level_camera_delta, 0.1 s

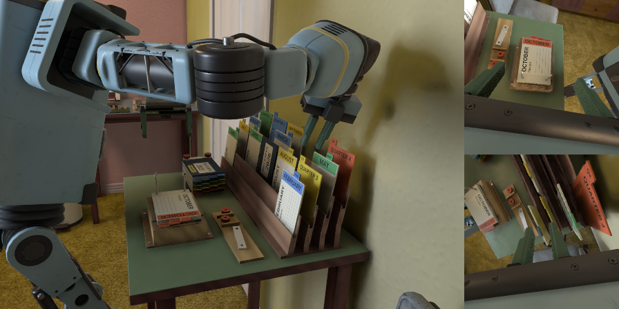R 183 213 754, -24 93 28, 97 23 6, 24. L -173 245 935, 15 67 -73, -98 0 -20, 110. Base. Camera 470, 1 31 95, 100 -2 0

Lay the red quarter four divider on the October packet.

R521492508492491485500 L500500500500500500500
